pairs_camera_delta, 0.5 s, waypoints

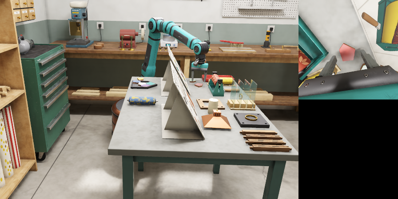R 353 -141 1945, -1 93 36, -95 -12 28, 75. Base. Camera 600, 2 -93 -36

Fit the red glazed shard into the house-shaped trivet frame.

position x=+1 y=+9 z=+3 rotation rx=-0.1 ry=+0.0 rz=-0.2 grip=-10 | base forward=+0 left=+0 turn_left=+0.0
